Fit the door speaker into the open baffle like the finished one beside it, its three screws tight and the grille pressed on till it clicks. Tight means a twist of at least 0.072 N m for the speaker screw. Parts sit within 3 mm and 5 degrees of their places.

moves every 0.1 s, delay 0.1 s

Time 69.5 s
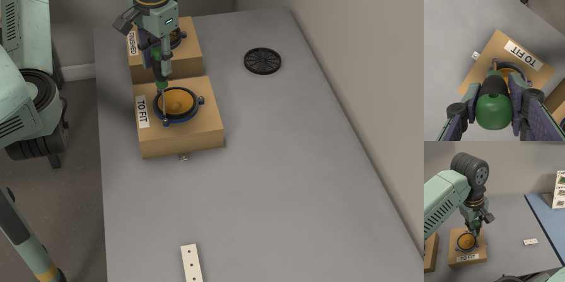C550 R473652431500600500411500545031e401621476

R500500501500442500500e499498498
R500500501500443500500e500500500
R500500501500443500500e501502502
R500500501500442500500e502503502
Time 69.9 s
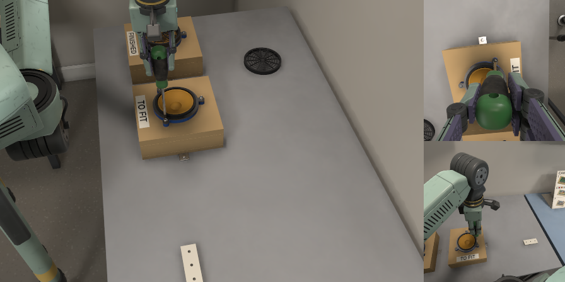C550 R473652432500600500405500469031e400621476

R499500500500443500500e498499499
R499500500500441500500e497498499
R499500501500442500500e499500500
R499500501500443500500e500502501
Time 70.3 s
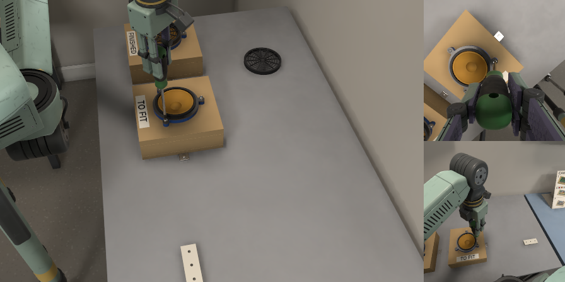C550 R473652432500600500472500404031e400621476

R499500500500442500500e499500500
R499499499500441500500e498498498
R499499499500442500500e498499499
R500500500500443500500e500501501
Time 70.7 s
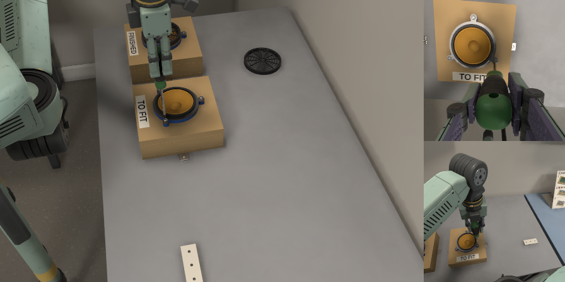C550 R472652432500600500546500411031e399621476

R500500500500441500500e502502502
R500500499500442500500e502502502
R500500499500442500500e499498499
R500501499500445500500e497497498
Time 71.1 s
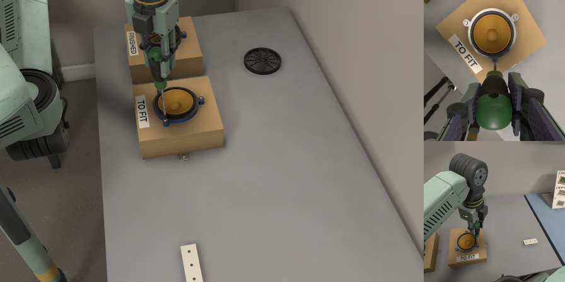C550 R472652432500600500598500479031e399621476

R500503499500466500500e498499499
R500504500500493500500
R500503500500523500500
R500502501500547500500e528532523
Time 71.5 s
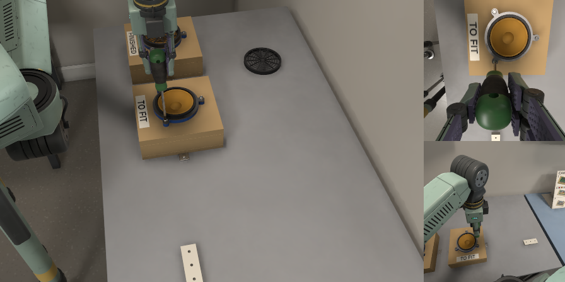C550 R472653431500600500600500504031e401623478

R501501501500556500500e530532521
R501501501499558500500e516518510
R500501501499558500500e503506503
R500502500500560500500e499501501
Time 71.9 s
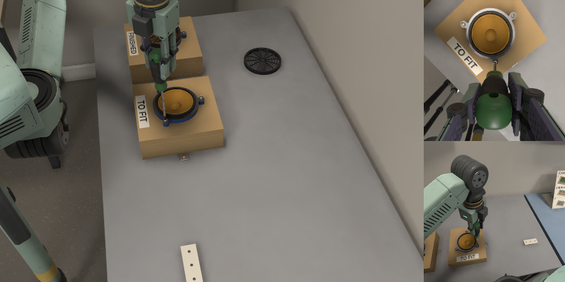C550 R472653432500600500576500435031e409631483

R501501500500559500500e498498499
R501501500500559500500e501501500
R501501500500558500500e502503502
R501501500500560500500e501501501
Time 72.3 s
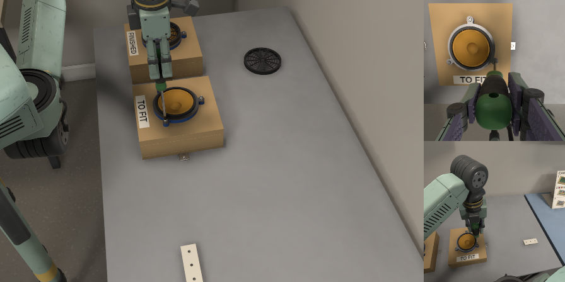C550 R473653432500600500485500401031e410632483

R501501500500558500500e498499499
R500501500500559500500e497498498
R500501500500558500500e501502501
R500501500500559500500e503502501
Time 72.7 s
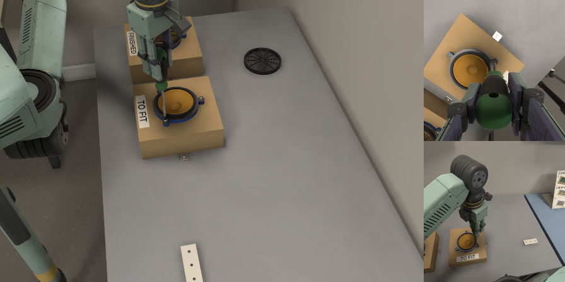C550 R473653432501600500420500440031e410632483

R501501499500558501500e501499500
R500501499501558500500e499497499
R500501499501558500500e500500500
R500501500500558500500e502503501
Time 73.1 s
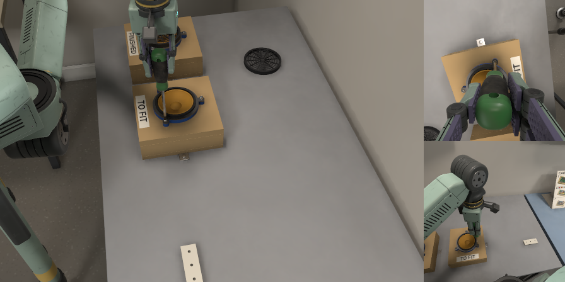C550 R473653431500600500403500523031e410632483

R500501500500559500500e501502501
R500502500500559500500e498499500
R500502500501559500500e497497499
R500501500500555500500e502502501
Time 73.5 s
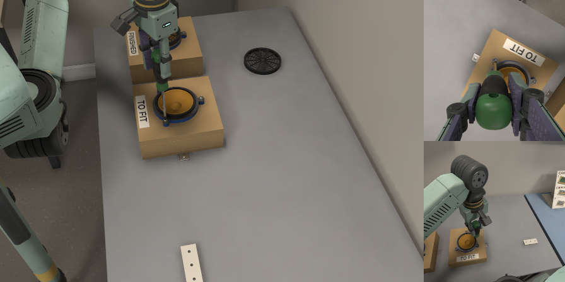C550 R473653431500600500467500595031e410632483

R500501500500534500500
hold
hold
hold
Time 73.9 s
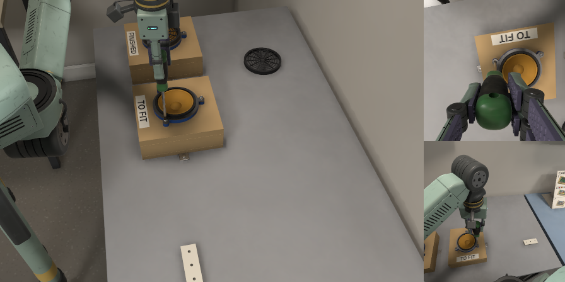C550 R473653431500600500497500600031e412633484

R500498500500496500500
R500495500500489500500
R500495500500470500500e479478488
R500497500500451500500e468467479
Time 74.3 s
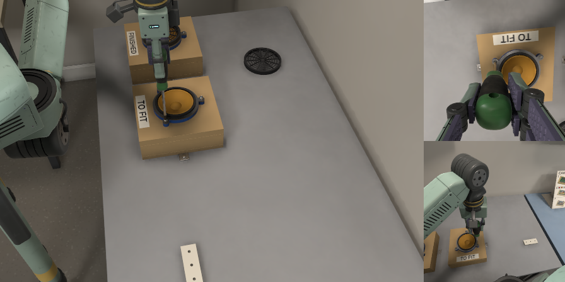C550 R473652431499600500465500594031e408628481

R500499500500444500500e474474482
R501500500500443499500e487487490
R501500501500443499500e495495496
R500500501500443500500e500499499
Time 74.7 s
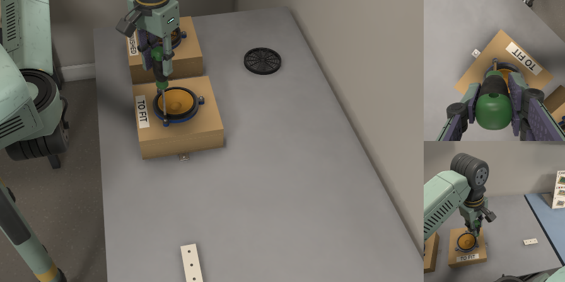C550 R473652431500600500410500544031e400621476

R500500500500443500500e502502501
R501500501500441500500e503503502
R501499501500443500500e499499500
R500500501500442500500e498498499
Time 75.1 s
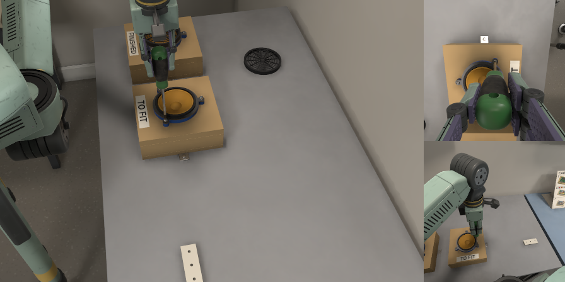C550 R473652432500600500408500460031e401621476

R499500501500441500500e499500500
R499500501500443500500e501503502
R499500501500443500500e498499499
R499500500500442500500e497498498
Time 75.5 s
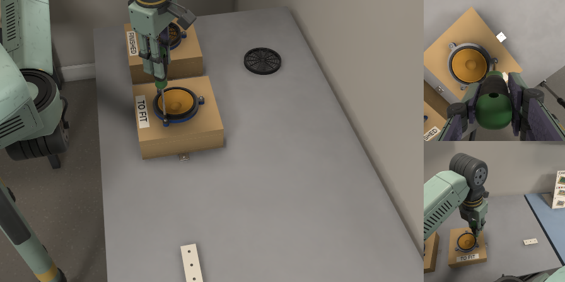C550 R473652432500600500471500404031e400621476

R499500500500441500500e499500499
R500500500500442500500e501502501
R500500500500443500500e499500500
R499499500500442500500e497497498
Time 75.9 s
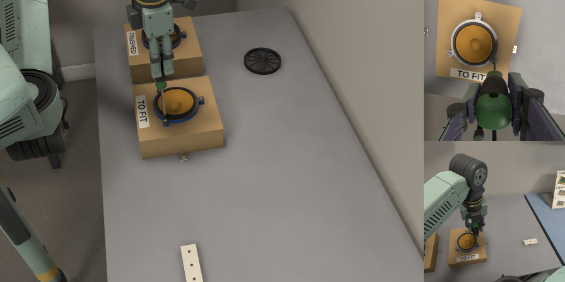C550 R473652432500600500556500417031e400621476

R499500499500441500500e498498499
R499500499500443500500e501501501
R500500499500442500500e502503502
R500500499500445500500e497498498
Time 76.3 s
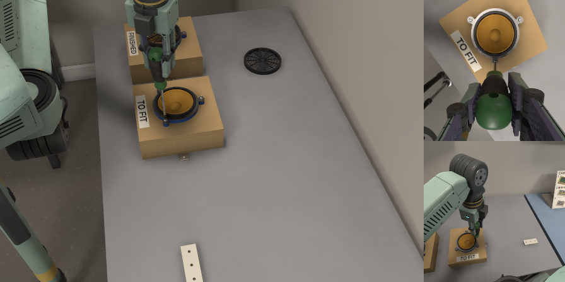C550 R472652432500600500600500501031e399621476

R500503499500467500500
R499505500500493500500
R500504501500522500500
R500502501499546500500
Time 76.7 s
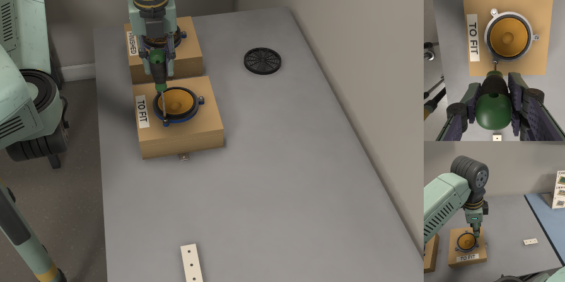C550 R472653432500600500600500496031e400622477

R501501501500558500500
R501501500500560500500e522523515
R501501500500558500500e508508505
R500502500499559500500e503506503
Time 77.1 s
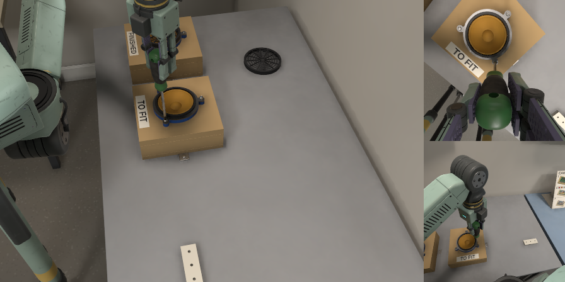C550 R472653432500600501568500426031e409631483

R501501501499559500500e502504502
R501501500500559501500e500500500
R501501499500558500500e498498499
R500501499500559500500e497498499
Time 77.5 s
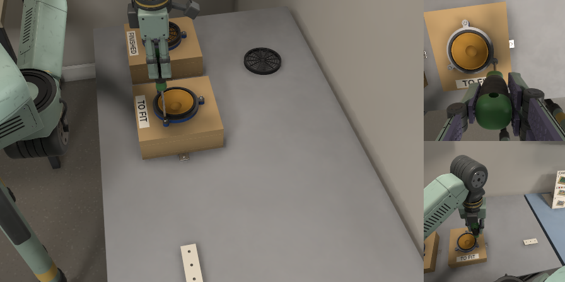C550 R473653432500600500485500401031e409631483

R501502500500558500500e502502501
R501502500500558501500e503503502
R501502500500558501500e501500500
R500501500500559500500e499499500
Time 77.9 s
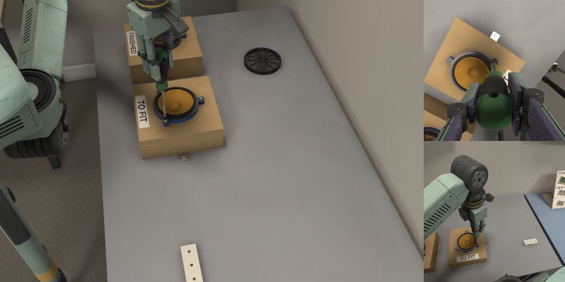C550 R473653432500600500414500448031e410632483

R500501499500559500500e500501501
R500502499500558500500e502502501
R500501499500558500500e501501500
R500501500500560500500e499500500
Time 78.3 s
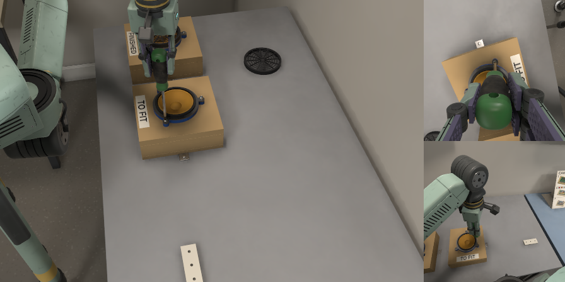C550 R473653431500600500406500534031e410632483

R499501500500559500500e497498499
R499502500500558500500e501502501
R499501500501558500500e502502501
R500501500501555500500e501500500
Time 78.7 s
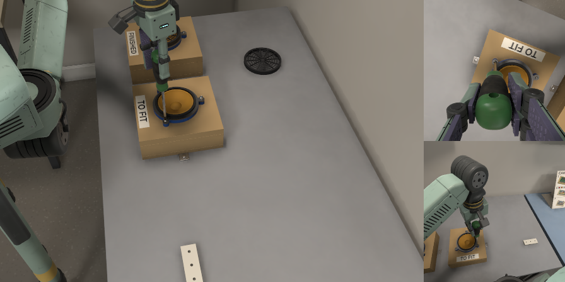C550 R473653431500600500478500597031e411632483

R500501500500535500500e499499500
hold
hold
R500501500500500500500
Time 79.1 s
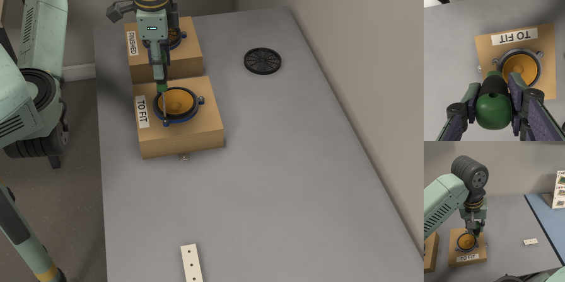C550 R473653431500600500497500600031e410632483

hold
R500498500500496500500
R500495499500489500500
R500495499500470500500
R500497500500452500500e470468479
R501499500500444500500e476474481
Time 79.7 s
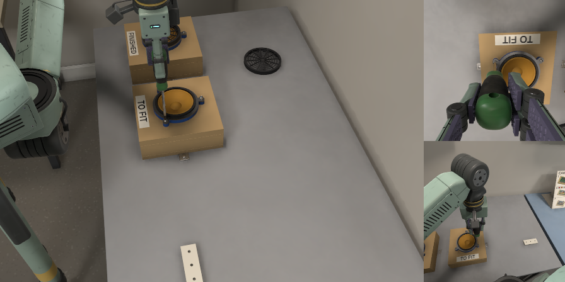C550 R473652431500600500456500590031e403624478

R501500500500442500500e489488490
R501500501500442500500e498498498
R501500501500442500500e501502502
R501500501500443500500e502503503
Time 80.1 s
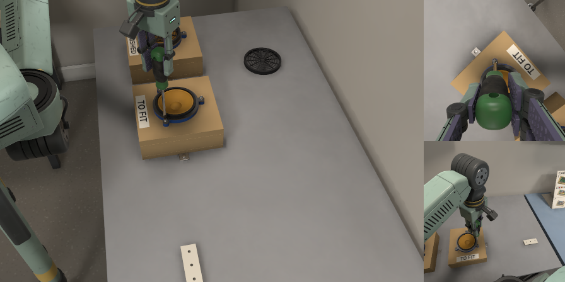C550 R473652431500600500406500534031e401621476

R501500501500442500500e502503502
R500500501500442500500e498499499
R500500501500442500500e498498498
R499500501500441500500e499500500
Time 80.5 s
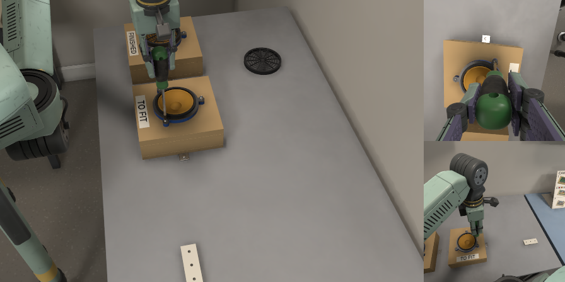C550 R473652432500600500413500451031e400621476

R500500501500441500500e501502501
R500500501500442500500e500500500
R499500501500442500500e498498498
R498500500500442500500e498499499
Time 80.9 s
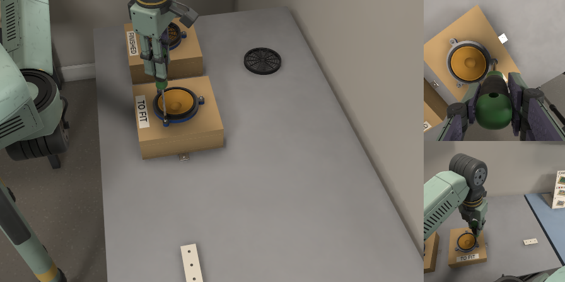C550 R473652432500600500484500401031e400621476

R499499500500443500500e501502501
R499499500500443500500e499499499
R499500500500443501500e498498498
R499500499500443500500e500500500
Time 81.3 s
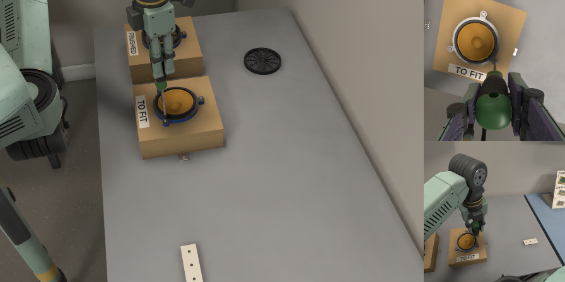C550 R473652432500600500565500424031e399621476

R500500499500442500500e501502502
R500500499500442500500e501501501
R499501499500447500500e498498498
R499503500500466500500e499501501
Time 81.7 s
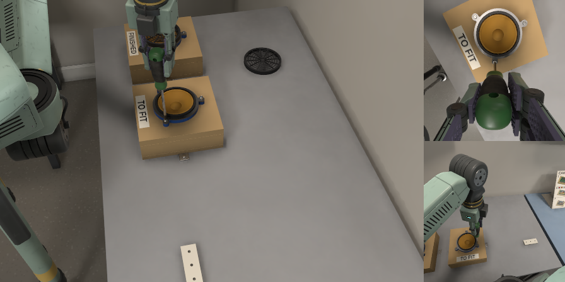C550 R472652432500600500600500501031e399621476

R500504500500493500500e506509507
R501504500500523500500
R501502500500547500500e524526518
R501501501500557500500e523525516
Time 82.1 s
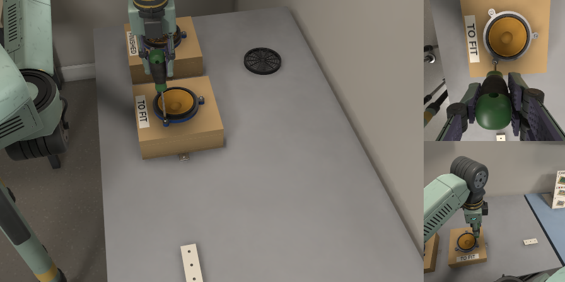C550 R472653432500600501600500495031e405627481

R501502501499558500500e513515509
R501502501499559500500e503506503
R500502500500560500500e503504502
R500502500500560500500e503504502
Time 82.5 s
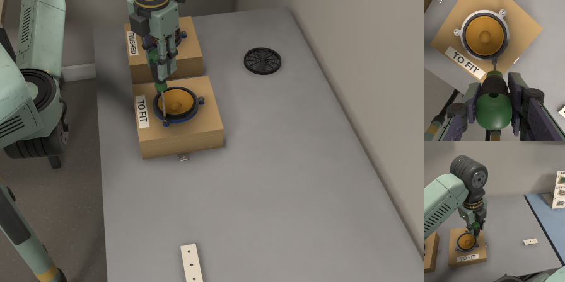C550 R473653432500600500560500420031e409631483

R501502500499560500500e501502501
R501502500499559500500e499499499
R501501500500559500500e501501500
R500502499500560500500e503503501
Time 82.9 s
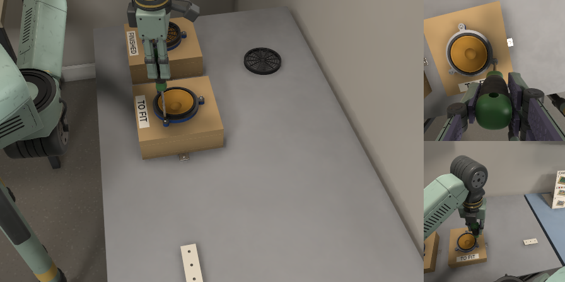C550 R473653432500600500475500403031e410632483

R500502500500559500500e501501500
R500501499500559500500e498498499
R500501499500560501500e498497499
R500501499500559501500e502501501
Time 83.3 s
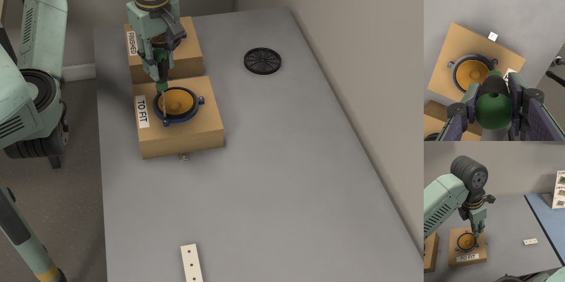C550 R473653432500600500409500459031e410632483

R500502500500558500500e502502501
R500502500500558500500e500500500
R500502500500559500500e499500500
R500502500500559500500e498499499
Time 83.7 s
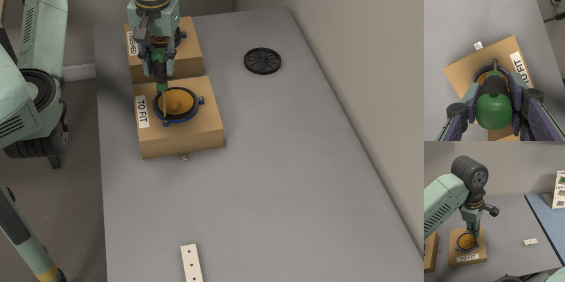C550 R473653431500600500416500554031e410632483

R499502500500558500500e500501500
R499502500500559500500e502503501
R499502500500554500500e502502501
R500502500500534500500
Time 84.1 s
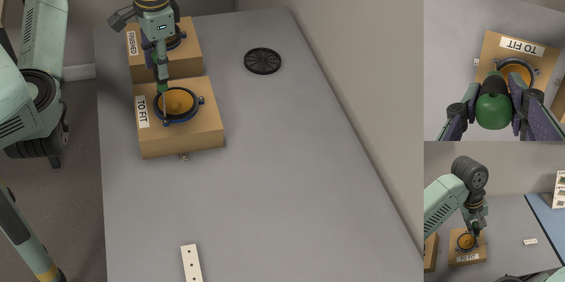C550 R473653431500600500487500599031e411632484

R500502500500512500500
Re498500500
hold
hold
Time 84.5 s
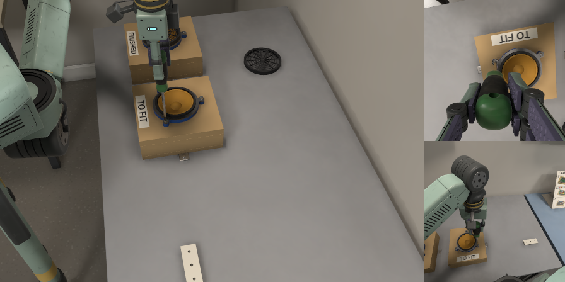C550 R473653431500600500498500600031e411633484

R500498500500495500500
R500495500500488500500
R500495499500470500500
R500497499500452500500e470468479
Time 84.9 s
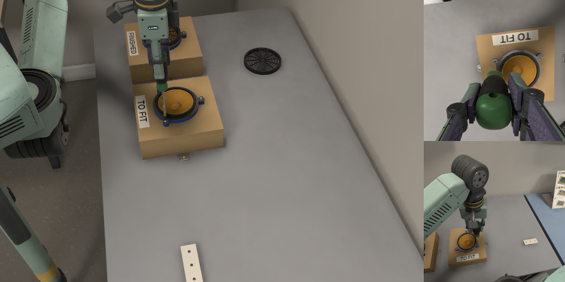C550 R473652431500600500475500597031e407628481

R501499500500444500500e473472481
R501500500500442499500e489489491
R501500501500442499500e499499499
R501500501500443500500e499499500
